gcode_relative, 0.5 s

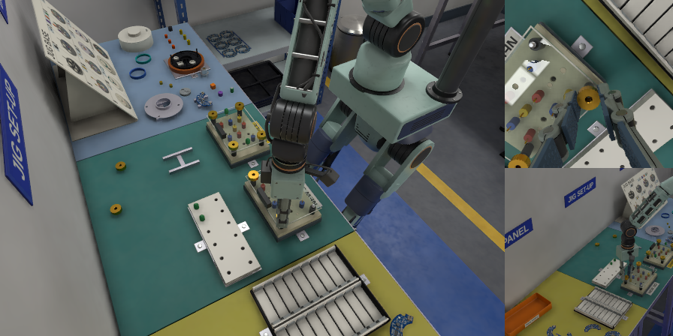R 455 193 87, 0 1 -100, 55 83 1, 25. Base. Camera 725 527 756, -32 -56 -77, -87 49 0

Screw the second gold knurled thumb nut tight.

G91 G1 X-0.4 Y-0.7 Z-0.3 A-0.1 B-0.1 C-58.3 S0.0
